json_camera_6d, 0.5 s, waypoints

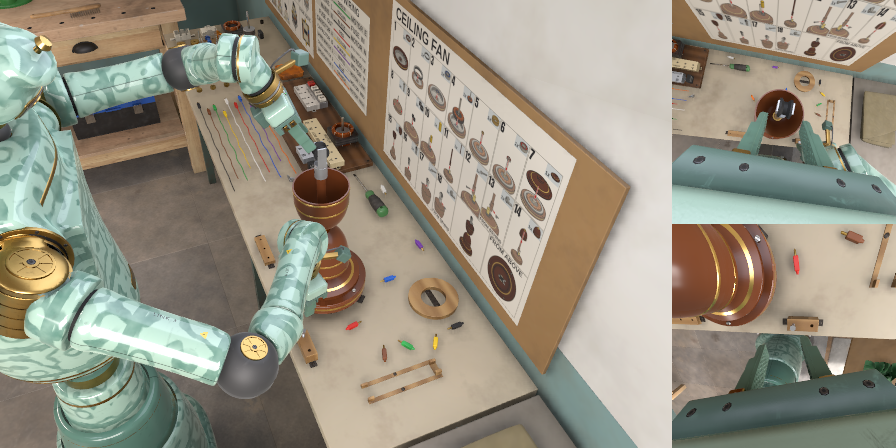R -71 162 1213, -5 62 78, 56 67 -49, 45. L -60 -165 1102, 48 51 71, 31 66 -69, 45. Base. Camera 1103, -1 -72 -70
{"right": {"position": [-0.071, 0.162, 1.213], "rotation": [0.826, -0.413, 0.384, 0.561, 0.666, -0.491], "gripper": 0.045}, "left": {"position": [-0.060, -0.165, 1.102], "rotation": [0.820, -0.549, -0.161, 0.306, 0.658, -0.688], "gripper": 0.045}, "base": [0.000, 0.000, 0.000]}

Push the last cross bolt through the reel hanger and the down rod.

{"right": {"position": [-0.074, 0.188, 1.250], "rotation": [0.928, -0.263, 0.265, 0.373, 0.644, -0.668], "gripper": 0.045}, "left": {"position": [-0.060, -0.165, 1.102], "rotation": [0.820, -0.550, -0.161, 0.306, 0.658, -0.688], "gripper": 0.045}, "base": [0.000, 0.000, 0.000]}
